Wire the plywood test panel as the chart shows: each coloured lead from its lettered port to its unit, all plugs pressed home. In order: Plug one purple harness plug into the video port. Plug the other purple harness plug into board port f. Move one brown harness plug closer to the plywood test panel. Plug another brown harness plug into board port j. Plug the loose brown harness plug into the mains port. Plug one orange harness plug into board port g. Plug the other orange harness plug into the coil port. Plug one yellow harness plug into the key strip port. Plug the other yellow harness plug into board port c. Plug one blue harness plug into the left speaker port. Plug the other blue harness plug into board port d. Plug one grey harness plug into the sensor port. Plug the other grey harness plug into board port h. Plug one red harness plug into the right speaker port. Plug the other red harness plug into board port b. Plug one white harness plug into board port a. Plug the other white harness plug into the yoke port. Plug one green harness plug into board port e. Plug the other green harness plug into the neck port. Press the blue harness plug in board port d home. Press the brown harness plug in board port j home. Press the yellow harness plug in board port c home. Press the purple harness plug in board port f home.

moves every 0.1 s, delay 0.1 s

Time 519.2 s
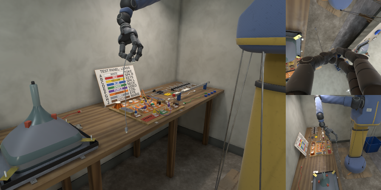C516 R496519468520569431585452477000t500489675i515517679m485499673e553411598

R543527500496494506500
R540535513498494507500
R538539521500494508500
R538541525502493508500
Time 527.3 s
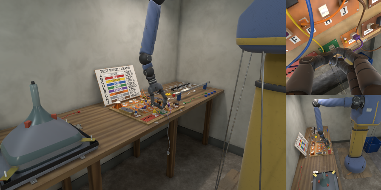C516 R539612552536592485590469529000t500489675i515517679m485499673e529426584

R501507500
R502508500
R502509499
R502509499
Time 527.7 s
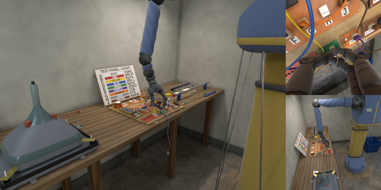C516 R539613552536592485590469529000t500491674i515518679m485499673e528427583

R502509500
hold
hold
hold
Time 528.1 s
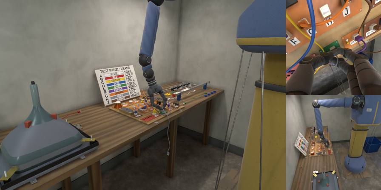C516 R539614552537592486590469529000t500491674i515518679m485499673e528428583

R503503499
R503501499
R503500499
R503499499t500517492i500479492m500493497
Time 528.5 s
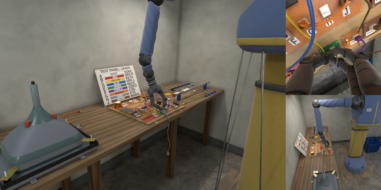C516 R539614552536592485590469529000t500490674i515518679m485499673e528427583

Rt500506498i500493498m500498499
Rt500500499i500501500m500501500
Rt500499499i500502500m500502500
Rt500498499i500503499m500503500
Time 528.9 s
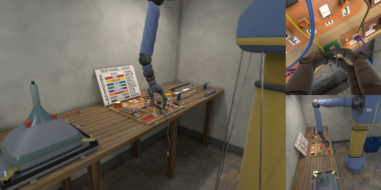C516 R539613552536592485590469529000t500488675i515519680m485500673e528427583

Rt500497499i500504499m500505500
Rt500488501i500509499m500518503
Rt500485502i500505500m500520504
Rt500490502i500501500m500517504
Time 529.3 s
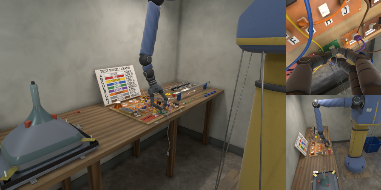C516 R539613552536592485590469529015t500480675i515525679m485510675e528427583

Rt500497501
Rt500497501m500505501
Rt500497502
Rt500496502
hold
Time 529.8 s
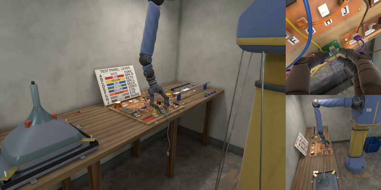C516 R539613552536592485590469529025t500476676i515525679m485524678e528427583

Rt500495502
hold
Rt500494502
R500501500
R499497500t500493502
R497492501
R495481502t500496501
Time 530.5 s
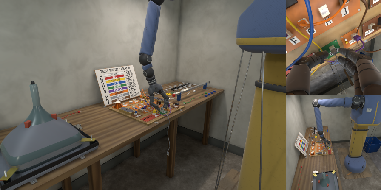C516 R539612552536592485590469529031t500471678i515525679m485524678e529426584

R494470503t500499499i500503499m500503500
R495459503t500501499
R497451502
R499449501501502500500i500501500e532466517
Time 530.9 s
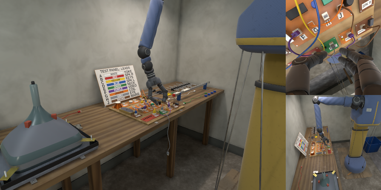C516 R536596553536592485591470529034t500470677i515527678m485527678e539414590

R502452499502505500500t500499499i500502500m500503500e534472516
R506465496505511499500
R509479494507517499500t500498500
R512494492510524499500
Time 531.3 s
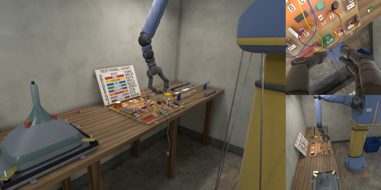C516 R537580552534593486594468513037t500470676i515529678m485529678e551404595

R513505489511529499500
R514511488512532500500
R515511489512533500500e502507502
R516511489511533501500e504508503
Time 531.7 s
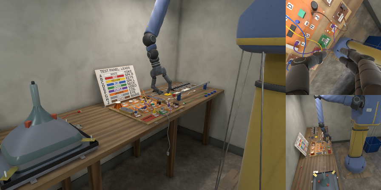C516 R543583548529595489589469466038t500469677i515529678m485530678e552405596

R515511488511533501500
R515511488510533501500
R514512488510534501500
R515512488509534502500e498508500
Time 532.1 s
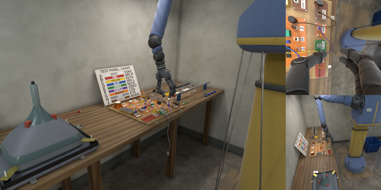C516 R548588543523597491562478425038t500469677i515529678m485530678e551408596

R515512488509534502500e497508500
R515511489508534502500e498509500
R515511488507534502500
R514512489507534503500
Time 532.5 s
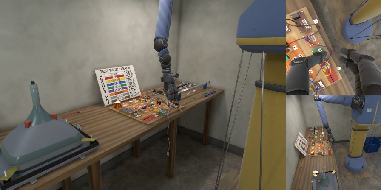C516 R554593538516598494519490402038t500469677i515529678m485530678e549412595

R514512488506534503500
R515512488506534503500
R515512488505534503500e491513496
R515512488504534504500
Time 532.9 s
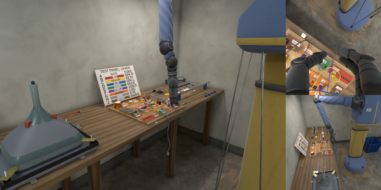C516 R560598534510599496470499405038t500469677i515529678m485530678e543418593

R515511489504534504500
R515512490504534504500
R514514489503532504500
R512519490503527505500
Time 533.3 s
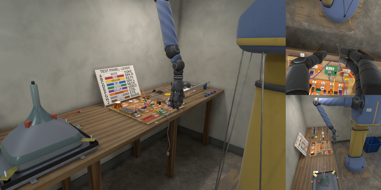C516 R565602530504600499433501426038t500469677i515529678m485530678e537423590

R509524492503521505500
R506532495504513505500
R504538497505507506500
R503543498506503506500
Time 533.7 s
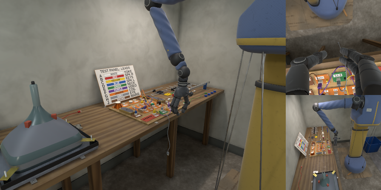C516 R567616528496600505415499447038t500469677i515529678m485530678e519442574

R501546499507501506500
R501548499507500507500
R501550499507500507500
R502551500507499507500e490559456
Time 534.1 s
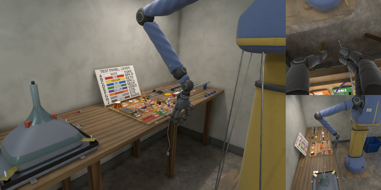C516 R567635528487598514415497448038t500469677i515529678m485530678e509467556

R501552500508499507500e496558457
R501550499508500507500e504553466
R501545499507500506500e515545484
R501537500506500505500e520534498
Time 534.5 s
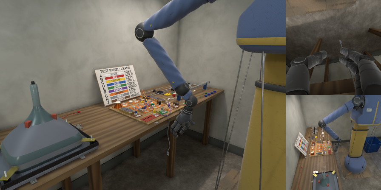C516 R567656527478595524415494447038t500469677i515529678m485530678e510490542

R501526501504500503500e517522503
R500515500502500502500e510511503
R500507500
R501502500
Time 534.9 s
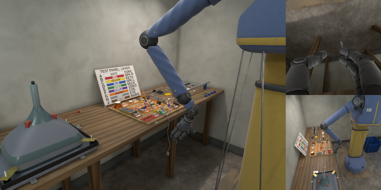C516 R567664528475593527416493447038t500469677i515529678m485530678e515497542

hold
hold
R499501501501497499500t500499500i500501500m500501500e501498503
R498503501502493499500e502499504
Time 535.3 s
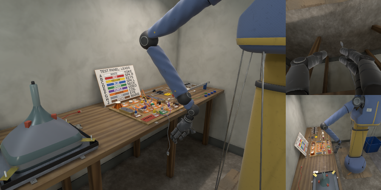C516 R567664528475593527416494445038t500469677i515529678m485530678e515497542

R497506503504487497500e505500506
R497508504506481496500e506501507
R494510505507475495500e507502507
R494511505508471493500e505503504
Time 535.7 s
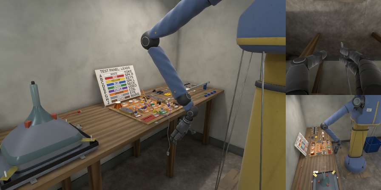C516 R565667529473592528433503426040t500468677i515530678m485531678e518499544

R493512506509470493500e503503500
R492512505509469493500e502504499
R492512506509469493500e503504499
R493512506509469493500e502505498
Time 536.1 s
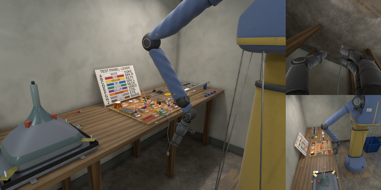C516 R561672532471592527473519406040t500468677i515530678m485531678e520501544

R493512505510470493500e503505498
R493513504510471494500e501507494
R491514502508475495500e502506496
R490515497506480496500e502507495
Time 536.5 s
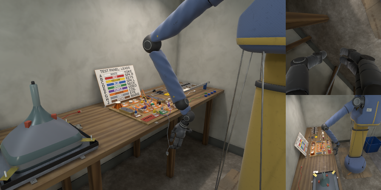C516 R558677533468591527515532406040t500468677i515530678m485531678e521504542

R490514495504487497500e500506493
R491513491502493498500
R492510493
R496506495501499500500
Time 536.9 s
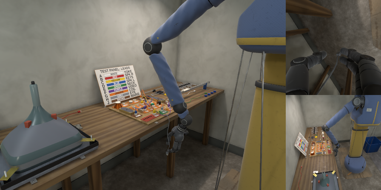C516 R554682531468591526528535411040t500468677i515530678m485531678e521507538

R498503498
hold
hold
hold
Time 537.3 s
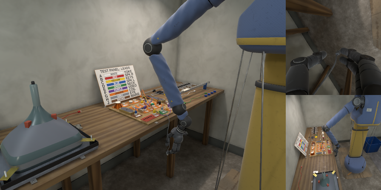C516 R553683530468591526528536411040t500468677i515530678m485531678e521508538

hold
R499503498499501501500t500505500i500496500m500495500
R496507496
R494512494499501501500t500505500i500496500
R493514492499500501500t500502499i500499500m500499500
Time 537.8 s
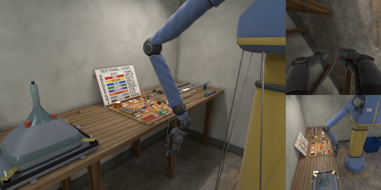C516 R552685529467591526527535410032t500472677i515527678m485527678e522509537

R494512494499500501500t500506498i500496499m500496499
R496508496t500502500i500499500m500499500
Rt500505499i500496499m500496499
R501502499t500498501i500501501m500501501
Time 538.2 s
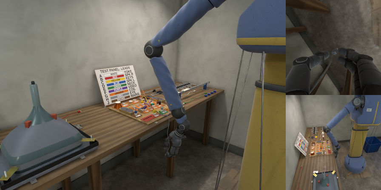C516 R549689527466591525526534410025t500476676i515524677m485524678e523512535

Ri500500501m500500501
Rt500503501i500497501m500497501
Rt500504500i500495500m500495500
Rt500505500i500495500m500494500
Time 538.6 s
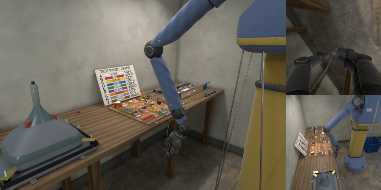C516 R549689527467591525526534410021t500478676i515522678m485522678e523512535

Rt500505500i500495500m500494500
Ri500495500m500495500
Rt500505500i500495500m500494500
Rt500499500i500499500m500494500
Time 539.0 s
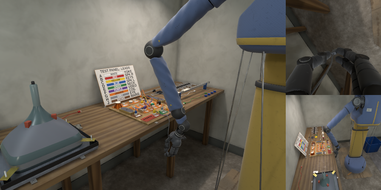C516 R549689527467591525526534410011t500483677i515518679m485515678e523512535

Rt500499500m500494500
Rm500494500
Rt500503499i500497499m500498499
Rt500507498i500494498m500497498
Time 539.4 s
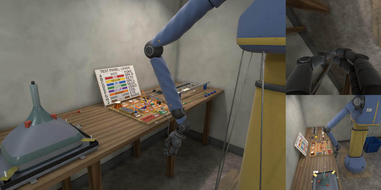C516 R549689527467591525526534410009t500482677i515517679m485509678e523512535

Rt500511496i500490497m500495497
Rt500511496i500489496m500494497
Rt500510496i500488496m500495498
Ri500487495
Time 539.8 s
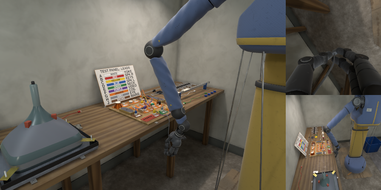C516 R549689527467591525526534410001t500486675i515517679m485504675e523512535

Rm500498499
Ri500486495
R502498498t500514493i500481492m500494497
R504495496t500522489i500474489m500488494
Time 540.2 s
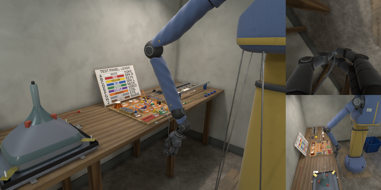C516 R550689527467591525527534410000t500487675i515517679m485502674e523512535

R507488493t500522489i500474488
R511480491i500473488e493490503
R514470488i500472487e490484506
R515461486e488479510
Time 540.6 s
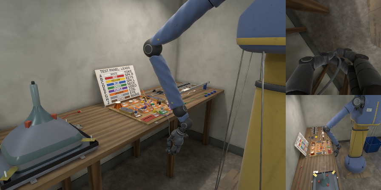C516 R554681523467591525526534410000t500489674i515518679m485499673e520508537

R514453487e488473515
R512447490e487469517
R511444492e487465518
R509443492500501501500
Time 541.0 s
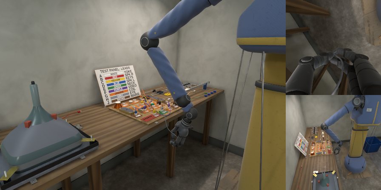C516 R559659518467591525526534410000t500489674i515518679m485499673e515496543

R507441495499503501500e497460531
R503441497498505501500t500519491i500471486e500456536
R501441502496508500500e501450536
R497441504494511501500
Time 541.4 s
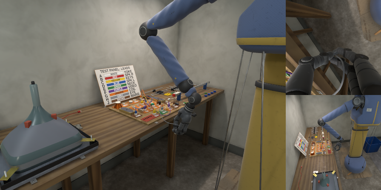C516 R560635517469592524520532407000t500489674i515518679m485499673e514479556

R495441509493515501500
R494443513492518500500
R493447517492521500500
R493452521491523500500
